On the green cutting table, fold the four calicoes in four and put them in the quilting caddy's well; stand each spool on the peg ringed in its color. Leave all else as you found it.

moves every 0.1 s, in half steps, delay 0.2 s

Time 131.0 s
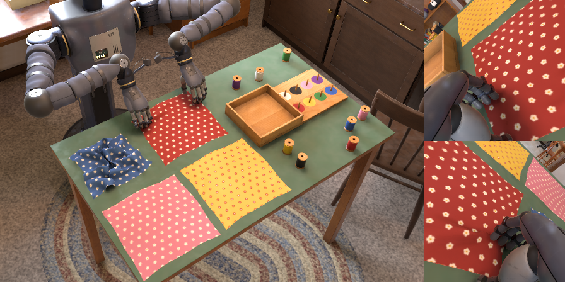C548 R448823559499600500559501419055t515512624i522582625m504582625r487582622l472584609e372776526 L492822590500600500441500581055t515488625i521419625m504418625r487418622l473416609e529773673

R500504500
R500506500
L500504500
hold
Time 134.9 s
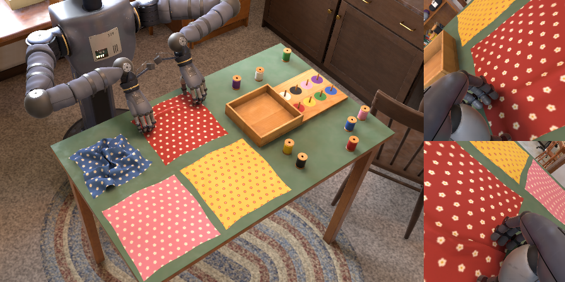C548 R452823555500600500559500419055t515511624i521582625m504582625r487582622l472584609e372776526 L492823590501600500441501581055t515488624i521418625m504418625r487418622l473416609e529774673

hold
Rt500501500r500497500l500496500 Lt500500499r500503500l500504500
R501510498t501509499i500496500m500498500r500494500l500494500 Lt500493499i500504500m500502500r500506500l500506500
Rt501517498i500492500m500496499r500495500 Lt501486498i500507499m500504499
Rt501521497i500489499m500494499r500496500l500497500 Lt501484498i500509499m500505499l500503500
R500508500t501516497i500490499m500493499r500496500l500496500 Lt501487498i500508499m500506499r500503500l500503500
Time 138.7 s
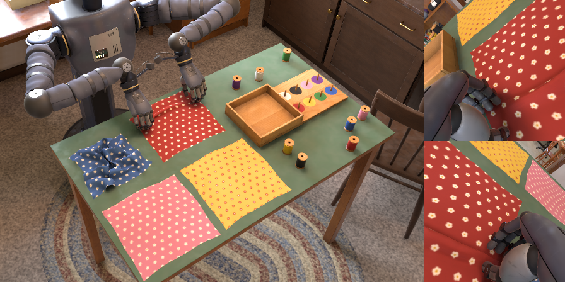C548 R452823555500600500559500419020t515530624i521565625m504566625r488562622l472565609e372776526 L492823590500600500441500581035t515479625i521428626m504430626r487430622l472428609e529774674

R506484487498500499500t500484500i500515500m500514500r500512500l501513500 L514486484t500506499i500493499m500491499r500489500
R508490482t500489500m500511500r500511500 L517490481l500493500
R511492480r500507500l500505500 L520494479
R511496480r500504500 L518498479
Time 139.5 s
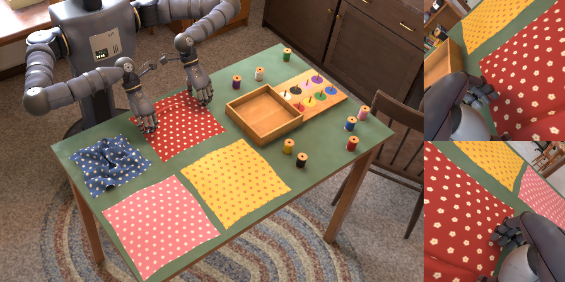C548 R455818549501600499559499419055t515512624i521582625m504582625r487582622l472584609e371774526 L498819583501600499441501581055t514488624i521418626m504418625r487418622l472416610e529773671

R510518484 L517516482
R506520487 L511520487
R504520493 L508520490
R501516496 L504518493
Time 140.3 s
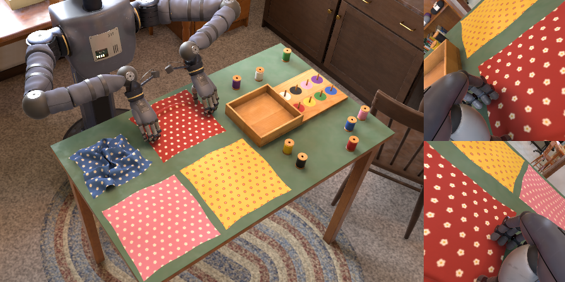C548 R458823544502600498559497419055t515512624i521582625m504582625r487582622l473584609e370777526 L503823577501600498441502581056t514489624i521418626m504418625r487418622l472416610e529776669

Lt501499501
hold
hold
L502508501
R503508499t500499501 Lt502498500
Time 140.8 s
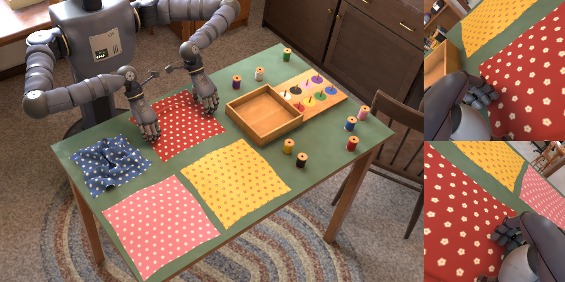C548 R457823544502600498559497419054t515512624i521582625m504582625r487582622l473584609e370777526 L503823577501600498441502581056t514489625i521418626m504418625r487418622l472416610e529774669

hold
R500508500
R500508500i500499500r500496500l500496500 L500506500t501499500r500503500l500503500
R501508498t501507499i500496500m500498500r500494500l500494500 L501506498t501493500i500504500m500502500r500506500l500506500
R503508497498500499500t501514498i500492500m500496499 L503508497498500499500t500496500m500504500r500503500l500502500
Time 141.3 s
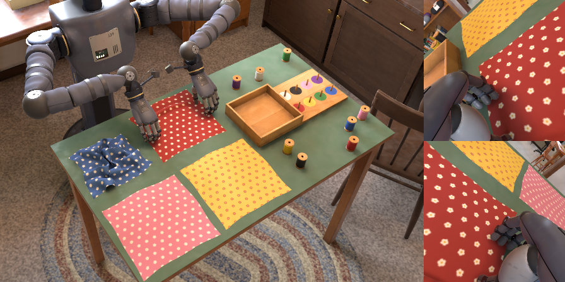C548 R458823544502600498559498419055t515512625i521582625m504582625r487582622l473584609e371777526 L504823577501600498441502581056t515489625i521418626m504418625r487418622l472416610e529774669

R504508495t502525495i500488499m500493499r500497500l500497500 L504506495t500493500m500502500r500503500l500503499
R504506495t502523495i500488498m500492499r500496500l500496500 L506508496t501484498i499507499m500504499r500503500l500503500
R504506495498502499500t499493502i500502501m500498501r500499500l500499500 L506508496t500498500i500502500m500501500r500504500l500504500
R504504495t499486503i500504501m500499501r500499500l500499500 L505506498499500497500t501491498i500507499m500505499r500506500l500505500
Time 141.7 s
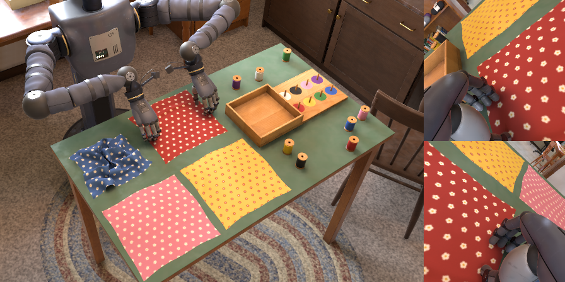C548 R458824543502600498559497419029t516530622i521571624m504577624r487576622l472578609e371777526 L504823577501600498441502581048t515485625i521422626m504421625r487423622l473421609e529775669

R504506495t499486503m500500501 L503506497t500502500i500501500m500503500r500501500l500501500
Rt499494501m500500501r500497500l500497500 L503508497498500499500t500496500i500502500m500501500r500502500l500502500
R503508497t500502500i500498500m500499500r500494500l500494500 L504506495t501487498i500506499m500502500r500502500l500502500
R503508497t500508499i500495499m500498499l500495500 Lt500498501i500503501m500504501
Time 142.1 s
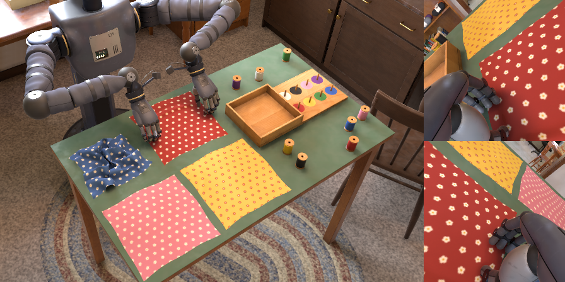C548 R459823542503600497558496419034t515525623i521573625m504574625r487575622l472577609e371777526 L505823576502600497441503581036t515478623i521427625m504425625r487427622l472425609e529775669

R504508495498498499500t501518496i500490498m500495498 L504508495
Rt503526492i500486497m500493498l500499500 L504506495t499503501i500499500m500499500r500503500l500503500
R501506496t500492502i500502501m500498501r500501500l500501500 Lt499505501m500502500r500500499l500501500
L502508501
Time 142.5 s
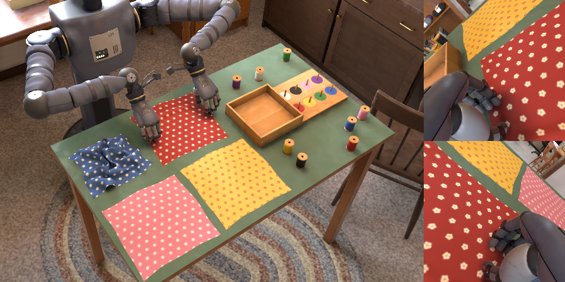C548 R459824542503600497559496419017t516536621i521566624m504571624r488569622l472571609e371778526 L505823575502600497441504581028t515473624i521430626m504429626r488430622l472427609e529775668

Lt500505501r500499500l500499500
Rt499488503 Li500500501
Rt499490502 Lt500505501
Rt499490502 Lt499506501
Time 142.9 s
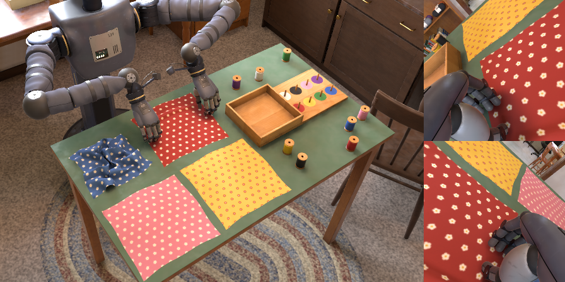C548 R459823541503600496559495419025t516530623i521570625m504570625r487570622l472572609e371778526 L505823575502600497441504581029t515474624i521430625m504430626r487430621l472428609e529775668

Rt499491501
Rt499491501 Lt499507501
hold
Rt499492501
Rt500496501i500499501m500499500r500499500l500499500 Lt500506501i500499500m500499500r500499500l500499500
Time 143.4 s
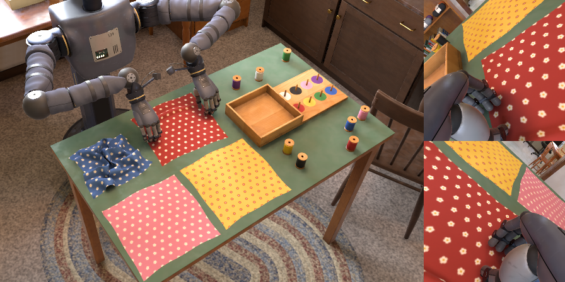C548 R459823541503600496559495419031t515524624i521570625m504570625r487570622l472572609e371777526 L505823575502600497441504581030t515475624i521430626m504430625r488430622l472428609e529775668

R499502502t500503500i500499500r500495500l500495500 L501500503t500506501
R499490502t501506499i500498499m500498499 L501488503t500508501i500498500m500498500r500498500l500497500
R502480501500502500500t500499501i500505501m500505501r500503501l500503501 L501478498t500515500i500490500m500490500r500490500l500489500
R502474501t500480502i500522502m500519502r500519503l499521499 L501474496t500516499i500482500m500482500r500483500l501485500
R501480498t500466500i500534500m500528502r500535501l497532495 L501482496500502500500t500519499i500476499m500481500r500476500l501482498
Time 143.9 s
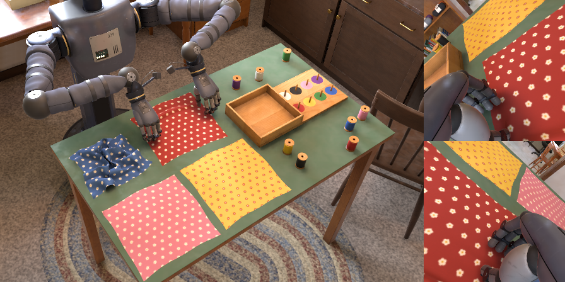C548 R459822541503600496559496419027t515527624i521568625m504569625r487566622l472568609e371777526 L505821575502600497441504581039t515483625i521429626m504428626r487428622l472426609e529774668

R501490496499502502500t501470498m500529499r500528500l500527493 L502492494t500520498i500475498m500475499r500477500l501483495
R501498496501502503500t500480496i500514497m500519498r500517498l502515494 L502498494500502500500i500483498m500481499r500484500l499485494
Ri500505498m500510498r500510497l502506497 L502500494t500509499r500491499l499490495
R501500498i500503499r500506498 L501500496500502500500m500496500r500495499
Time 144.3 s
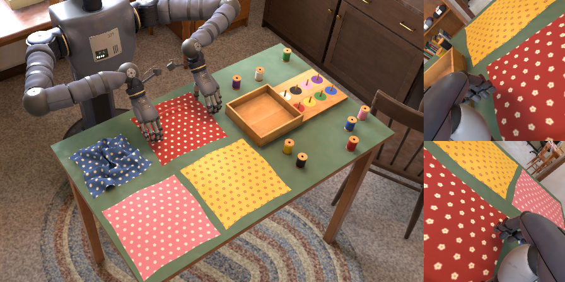C548 R459818541502600496558496418092t515494625i521602625m504600627r487599624l471601604e371774526 L506818574502600497442504581091t515506624i521399625m504401626r487400622l473403606e528773668

R501500498500502500500t500498500 L501500496502502501500i500499500
L501500496
R502500501502502501500 L502502494
L501502496500502500500
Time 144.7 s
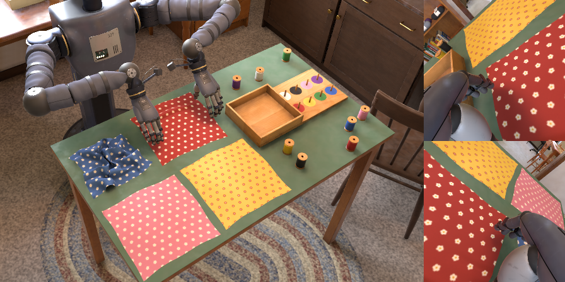C548 R460817541502600497557497418096t515487623i521605624m504606625r487606622l472603603e372774526 L506817573502600498443503582096t515512623i521394624m504394625r487393621l472397603e528773667

R501500498502502501500 L501502496
L503502497
R501502498 L501502496502502501500
R501504498500502500500 L501504496
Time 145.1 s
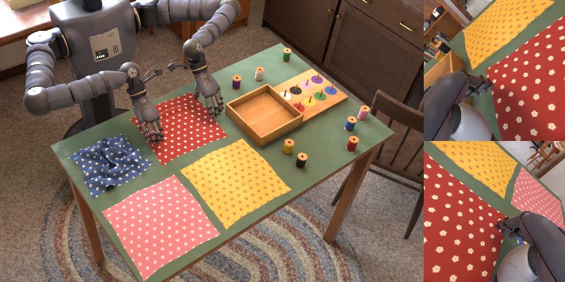C548 R460817540501600498556498417096t515488623i521606624m504606625r487606622l472603603e372774526 L506817572502600498444503583096t515512623i521394624m504394625r487393621l472397603e528773667

R501504498 L502504494
R501504498501502503500 L504504495500502500500
R501504498 L503504497
R501506498 L501508496
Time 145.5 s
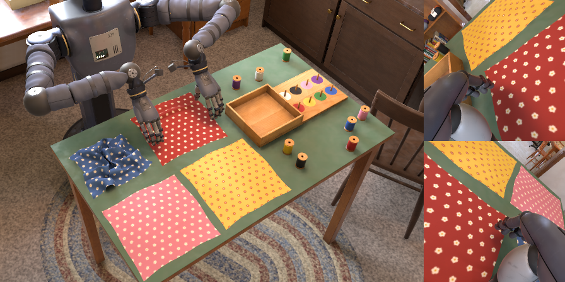C548 R460817540501600498555498417096t515488623i521606624m504606625r487606622l472603603e372774526 L507817571501600499444502583096t515512623i521394624m504394625r487393621l472397603e528773666

R501510498500502500500 L501510496
R501510498 L502510494501502503500
R500510500502502501500 L502510494
R500510500 L501510496
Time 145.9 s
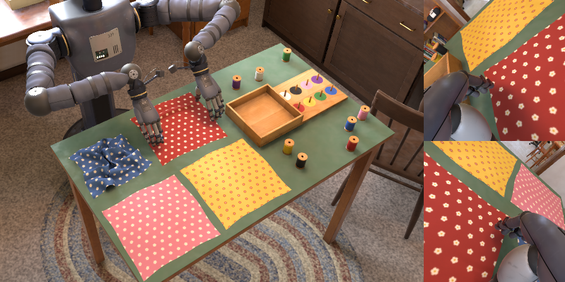C548 R460818540500600499554499416096t515488623i521606624m504606625r487606622l472603603e373774527 L507818570501600499445502584096t515512623i521394624m504394625r487393621l472397603e528773665

R501510498502502501500 L501510496500502500500e499492497
R501508498 Le499492497
L501504498
hold
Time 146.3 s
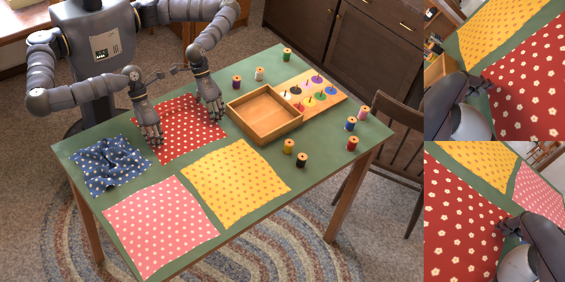C548 R460820539500600500553500415096t515488623i521606624m504606625r487606622l472603603e373775526 L507820569500600499447501585096t515512623i521394624m504394625r487393621l472397603e528773665

hold
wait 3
R500506500 L500506500
R500510500 L500508500
R500512500 L499512502502500501500
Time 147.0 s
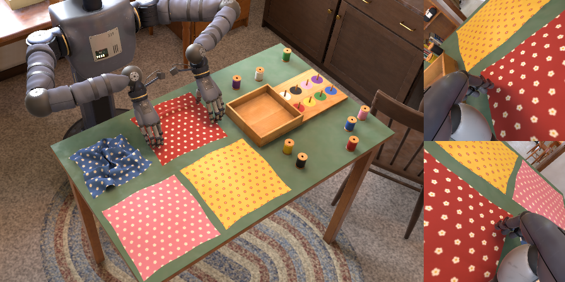C548 R460820539500600500553501415096t515488623i521606624m504606625r487606622l472603603e373775526 L507820569500600499447501585096t515512623i521394624m504394625r487393621l472397603e528773665

R500510500 L500512500
R500510500498500499500 L500512500
R500510500 L498510499
R500508500
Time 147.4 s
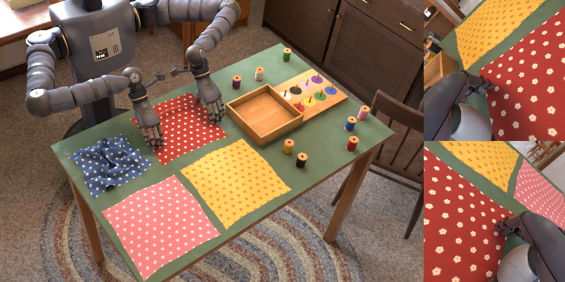C548 R460822539500600500553501415096t515488623i521606624m504606625r487606622l472603603e373776526 L507822569500600500447500585096t515512623i521394624m504394625r487393621l472397603e528774664

L500504500
hold
hold
hold
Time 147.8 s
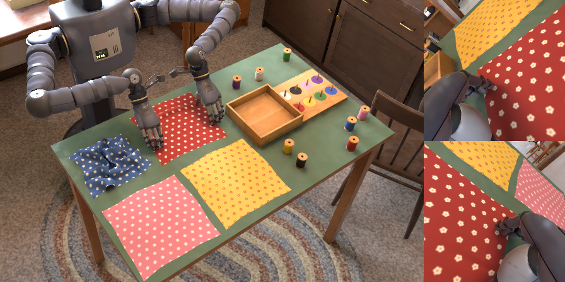C548 R460823539500600500553500415096t515487623i521606624m504606625r487606622l472603603e373777526 L507823569500600500447500585096t515512623i521394624m504394625r487393621l472397603e528774664

R502504501
L500506500
R500506500
R500506500 L500506500
R500506500 L500506500
R500506500t500501500i500499500m500499500r500499500l500501500 Lt500498501i500502501m500502500r500502500l499500500
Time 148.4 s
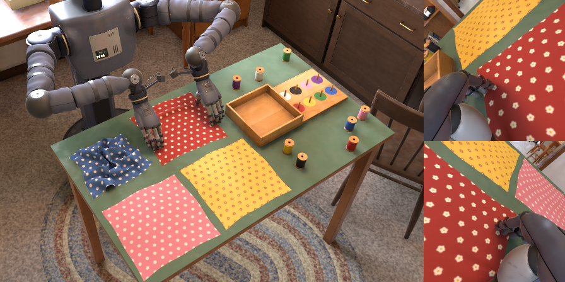C548 R460823539500600500553500415096t515487623i521606624m504606625r487606622l472603603e373777526 L507823569500600500447500585096t515512623i521394624m504394625r487393621l472397603e528774664

R501508498t500505502i500498501r500494500l500497502 L500508500t500499500l500499500
Rt500511503i500495502m500496501 L503508499i500503501l500501500
R503508497t500515504i500493502m500493501r500493500l500495503 L503508497t500496501m500503500r500506500l500503502
R504508495t500509502i500495501m500494500 L503508497502500501500t500497501r500502500l500498499
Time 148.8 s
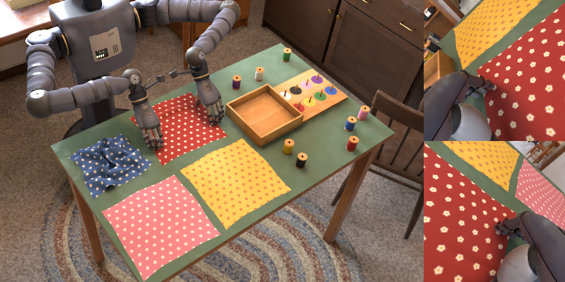C548 R460824539500600499553499415096t515489623i521603625m504606625r487604622l472603603e373777526 L507824569500600500447501585096t515511623i521395625m504394625r487395621l472398603e528775664

R504510495t500513502i500495501m500494500 L504508495t500495502m500502501r500505500l500502502
R502510494t501516502i500495501m500496500 L504508495t501488503i500503501m500504501
R502510494t501522502i500492501m500494501r500498500l500499500 L504510495t501478503i500509502m500506501
R503510492t501517501i500494500 L504510495t501468502i500514503m500509501
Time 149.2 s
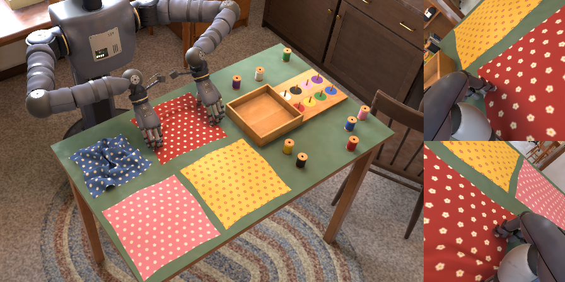C548 R460823539500600500553500415084t515498626i521595627m504599625r487598622l472597606e373777526 L508824569501600499447501585096t515509624i521399626m504396625r487399621l472398604e528775664

Rt501520499i500493500m500495500r500498500 L504510495t501470500i500514502m500509501r500501500l500501501
R504512493i500496499m500496500l500502499 L506512494t502475498i500511501m500507500r500502500l500502501
R504510493t501514498i500497499m500496500r500498500l499502499 L506514494t502483497i500507499m500505500r500503500l500503502
R504510493t501511497i500497498m500492499r500496500l499500500 L506514496t502483494i500513498m500517499r500507500l500505502
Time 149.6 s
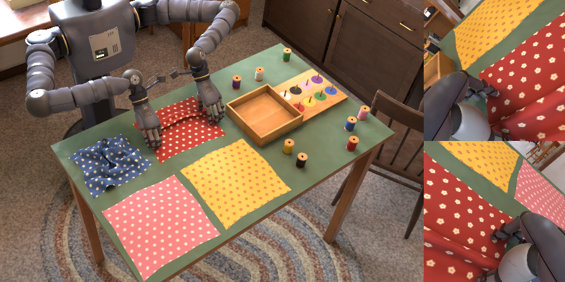C548 R461823538500600500553500415058t515516627i520584629m504593626r487596622l473593608e373777526 L508823568500600500447500585062t514485627i521411629m504405626r487402621l472401605e528774663

Rt501504498i500500498m500494499r500497500 L505514498t501493497i500509498m500513499r500505500
R501510496t500492500i501500497r500494500l500501500 L505512498t499508500i500506498m500507499r500507501l500503501
R503508497t499476500i501509497m500504500r500499500 L503512497t498528503i500492499m500492500r500502500
R504508495t499477500i501508498m500504500r500497500 Lt499528502i500490499r500502501
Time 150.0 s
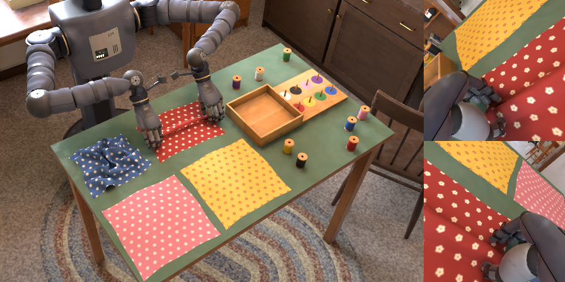C548 R461823537501600499553499415037t516531625i520579629m504587625r487593622l473591608e373777526 L508823567501600499447501585031t516465623i521420627m504417626r488407621l472407608e528775663

R504506495t499487499i500501499m500496500r500493500l499495501 L503510497t500515500i500496499m500499500r500506500l500505500
R504506495t500491499i500499500m500497500r500496500l500498501 L503510497t500513499i500500499m501500500r500504500l500498499
Rt500490499i500503500m500501500r500502500 L503510497t500513499i500496500m500497500r500499500
R501506496t500498500i500501500m500501500r500501500 L503508497t500508500i500498501m500499501r500501500l499495498
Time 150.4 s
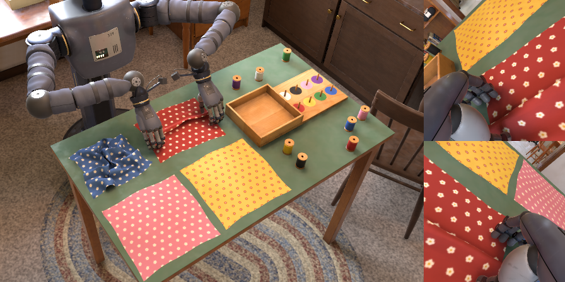C548 R462823536500600500553500415062t515510625i521586625m504587625r488588622l473591609e373777526 L509823566500600500447500585058t515488624i521415625m504414625r488412622l473413610e528775662

R504506495t500501500i500503500m500503500r500501500l500499500 L503508497t500502500i500496500m500497500r500498500l499496499
R504506493 L504510495t500496501m500498501
Rm500502501 Lm500497501l499497499
Rl499503499 Li500498500
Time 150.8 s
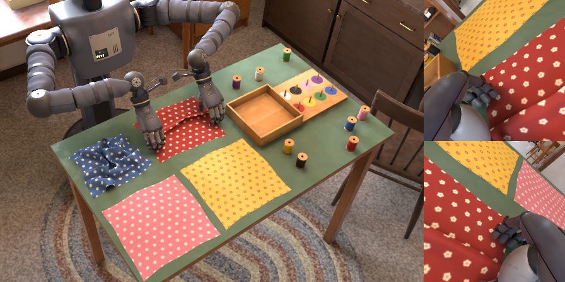C548 R462824536500600499553499415066t515505624i521586625m504586625r488587622l473590609e374777526 L509823566501600500447501585069t515498624i521414626m504414625r488414622l473413610e528775662

Rl499504499 Lt500496500i500501500m500497501
R501508498 Lt500496500i500503500m500501500r500506500l500506500
Ri500499500l500502499 Lt500491500i500506500m500502500
Lt501489500i500507500m500504500r500506500l500505500
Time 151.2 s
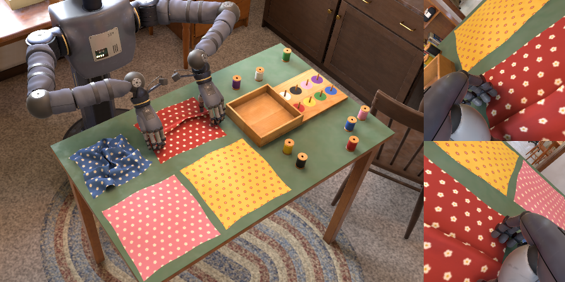C548 R462823535500600499553499415067t515506624i521588625m504587625r488587622l473587610e374777527 L510823565501600500447501585068t515495625i521411625m504414625r488412622l472410609e528775661

Lt501492500i500504500r500504500l500502500
Li500503500m500504500r500504500l500504500
Lt500497500i500502500m500504500r500505500l500505500
Lt500498500
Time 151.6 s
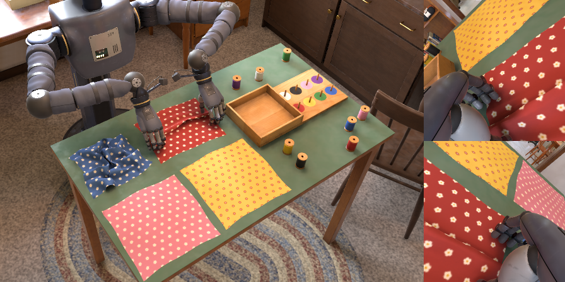C548 R462823535500600499553499415066t515506624i521587625m504587625r488587622l473589609e374777526 L510823565500600500447500585056t515488624i521418625m504417625r488419622l472417609e528775661

Li500502500r500503500l500503500
L503510499m500502500r500502500
Lt500499500i500501500m500501500l500501500
Lt500501500i500498500m500498500r500496500l500496501
Lt500504500i500495500m500494500r500490500l501493501
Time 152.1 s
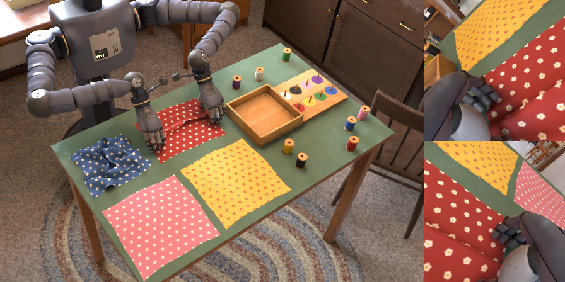C548 R462823535500600499553499415066t515506624i521587625m504587625r488587622l473589609e374777526 L510823565500600500447500585053t515488624i521420625m504421625r488425622l472423609e528775661

R501510498 Lt500505500i500494500m500493500r500488500l501492500
Rm499501501 Lt500505500i500494500m500493500l500492499
Rt500501501 Lt500505500i500495500
Lm500496501
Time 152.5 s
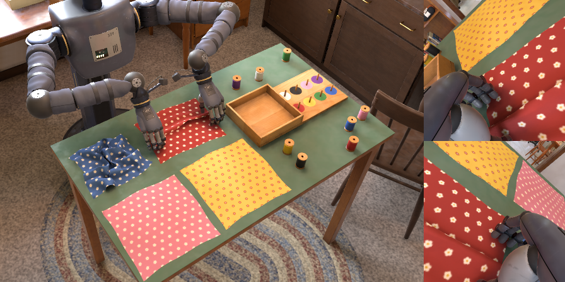C548 R462823535500600499553499415066t515506624i521587625m504587625r488587622l473589609e374777526 L510823565500600500447500585060t515491624i521415625m504415625r488414622l473415610e528775661

R501510498m499501500
Rt500503500i500499500m500499500r500495500l500495500 L503512499t500498500i500501500m500500501r500505500l500505500
R501510496t501513499i500494500m500496499 L503512497t501489500i500506500m500502500r500506500
R504510495t501525497i500488499m501493499l500496500 L504514495t501479498i500511500m500505500l500504500
R504510493t502533494i499483498m501490499r500497500l500497500 L504512495t502468495i500516499m500508499
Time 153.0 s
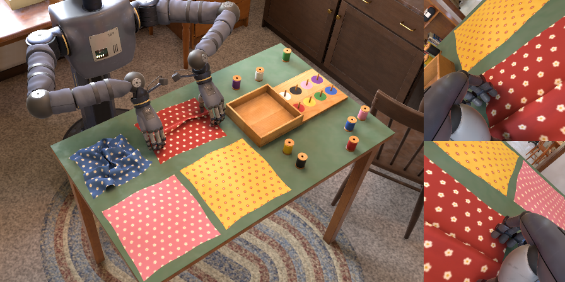C548 R463823535500600499553499415066t515506625i521587625m503587625r488586622l473588609e374777526 L510823565501600500447500585067t515494624i521412625m504413625r488414622l472412609e528775661

R504508493t502527494i499483498m500489499r500493500l500493500 L506512494t503469493i500516498m500510499r500504500l500504500
R504508495t501511498i500489499m500490500r500489500l500490500 L506512496t501483496i500514498m500510499r500508500l500508500
R503508497t500499501i500496500l500492500 L503512499t500496499i500508499r500508500l500508500
R501508496t499489504i500503501m500500501r500498500l500498500 L503510499t499509504i500499501m500501501r500503500l500503500
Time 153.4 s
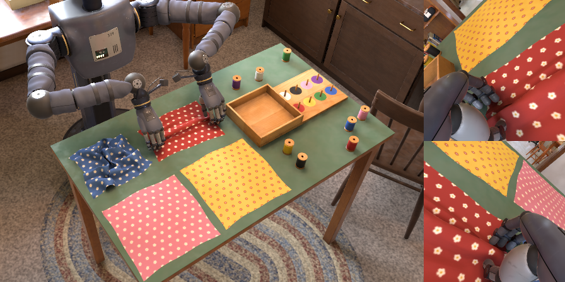C548 R463824534500600499553499415021t517537620i520570624m504577624r488580622l473581609e374777527 L510824564500600500447501585026t516465620i521426624m504421624r488419622l472417609e528775660

R501508496t498482504i500509502m500504501r500503500l500503500 L503510497t499519505i500493502m500497502r500499500l500498500
R504508495t498481503i501511501m500506501r500505500l500505500 L504510495t499522505i500490502m500496502r500497500
R504508493i501508501m500504501r500502500l500502500 Lt499514502i500492501m500498501r500499500l500499500
Rt500490501i501505501 L506512496t499511502i500495501m500499501l500501500
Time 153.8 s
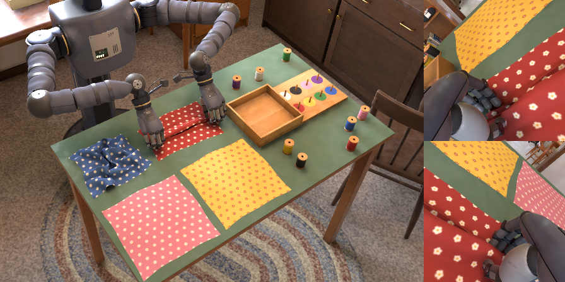C548 R463824534500600499553499415024t516531623i520568624m504572624r488573622l473575609e374777527 L511824563500600499447501585023t516468622i521432624m504427624r488425622l472423609e528775660

R503510497t500499501i500501501r500495500l500495500 L506514496t499507501i500500501m500502501r500503500l500503500
R504510495t501508500i500497500m500499500 Lt500500501m499500500r500506500l500505500
Rt501518497i499493499m500496499 L503514497t500490498i500505499m500502499l500505500
R504510493t502527492i499487497m500493498 L504514495t501479495i500510497m500505498l500504500
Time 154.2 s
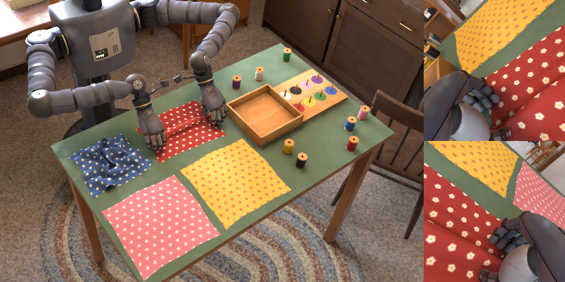C548 R464823533500600499553499415041t515520624i521575625m504575625r488575622l473576609e374777527 L511823562500600500447500585039t515479624i521424626m504426625r488425622l472423609e528775659

R504510493t503528490i499485496m500491498r500497500l500497500 L506514496t503471491i500515496m500508498r500502500
R504508495t502517494m500493499r500496500l500496500 L505512498t503477491i499513497m500507498r500502500l500502500
R503506499i500493499m500495500r500495500l500495500 L503510497t502485494i499510498m500506499r500504500l500503500
R503506497t500502500i500494499m500497500r500496500l500496500 L503510497t500496499m500504500r500504500l500504500
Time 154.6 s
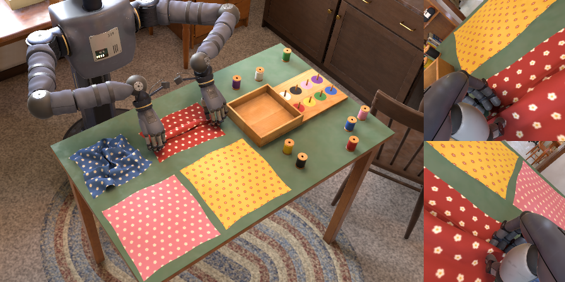C548 R465824532500600500553500415006t517545618i520563623m504568623r488571622l472572609e374777527 L512824561500600500447500585012t516460620i521434623m504431623r488430622l472428609e528775659

R504508495t500502500i500493499m500497500r500496500l500496500 L506510496t500494499i500507499m500504500r500504500l500504500
R504510495t500501501i500494499r500497500l500497500 L506512496t500496499r500504500l500504500
R504510495t501506498i500492498m500496499r500497500l500497500 L506512496t501492497i500508498m500503500r500504500l500504500
R504510493t501506498r500497500l500497500 L506514496t501493498i500507499l500504500
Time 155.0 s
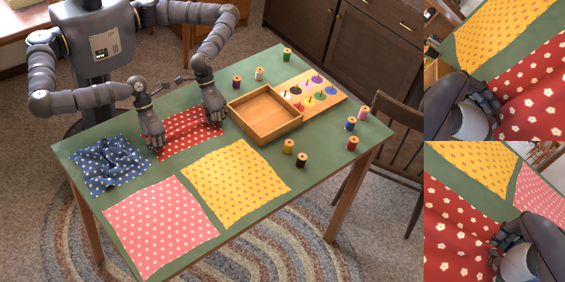C548 R465824531500600499553499415000t516548617i521562623m504564623r488565622l472567609e375778527 L512824561500600500447501585000t517452618i520439623m504437623r488435622l472432609e528775658

R504510493t502511496i500490497m500495499 L506514494t501489496i500509498m500503500r500502500
R504510493t502512495i499489497 Lt501488495m500503500r500502500l501502500
R504512493i499488496m500495498r500499500l500499500 L504514495t501486493i499510496m500504499r500503500l501502500
R506512494t502513494i499487496m500494498r500498500l500498500 L506514494i499510497m500504499l500502500
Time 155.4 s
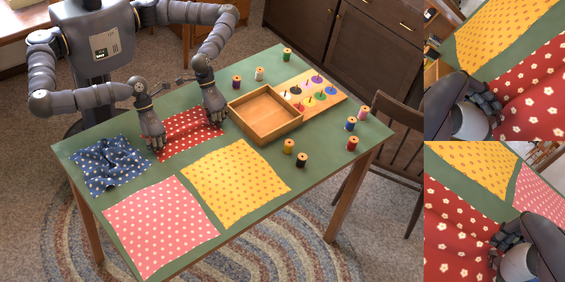C548 R465824530500600499553499415000t516548618i521561624m504563623r488562622l472563609e375778527 L513824560500600499447501585000t517453619i521441623m504440623r488438622l472437609e528776658

R504512493 L507514492t502485493i499511496m500504499r500502500l500502500
R504512493 L506514494
R505510491t502514493i500486495m501494498r500499500 L506514494t502485493i500512496m501504499r500502500l500502500
R505510491l500499500 L506514494t502484493
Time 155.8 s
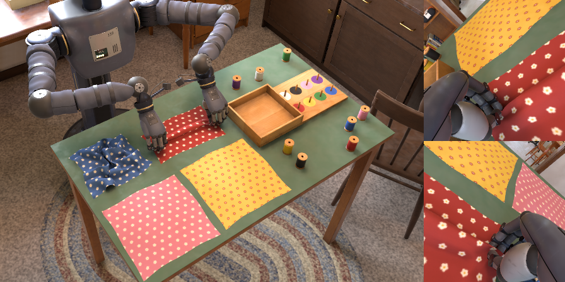C548 R466824530501600499553499415000t516548619i520561624m504562624r488560622l472562609e375778527 L513824559500600499447501585000t516452619i520441624m504442623r488441622l472439609e527776657

R504510493 L506514494t502484492m501505498
Rm500494498 Li499513495r500502500l500502500
L503514497t502483491m500506498
Rt502515493
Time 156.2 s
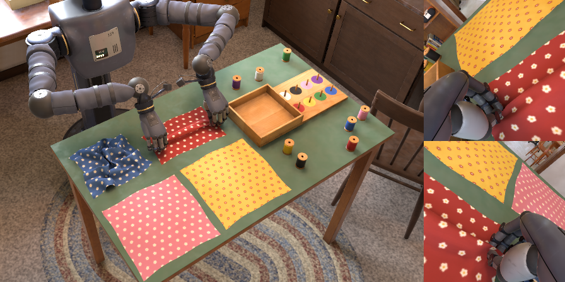C548 R467824529500600499553499415000t517548619i521561625m504561624r488558622l472560609e375778527 L514824558500600500447501585000t516451620i521441624m505442624r488443622l472441609e527776656

Rm500494498r500499500
Ri499485495 Li500514495
Rm501493498
R503510497t502515493l500499500 L503512499i499514495
R503504497i499484494r500499500 L503506499m500505498r500501500l500501500
R503498499t502516492m500493497 L503500499m500505498
R503490499 L503492499t503483491i499514495
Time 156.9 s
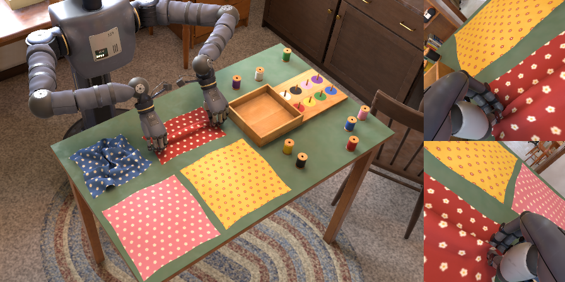C548 R467823528500600499553499415000t517548619i521562625m504561625r488558622l472560609e375777527 L514824558500600500447501585000t516451620i522442624m504444624r488445622l472443609e527776656

R500484500 L502484501m500505498
R500480500l501499500 L500480500
R500478500 L500478500i500514494r500501500l500501500
R500478500t502516492m500492497 L500478500t503486493
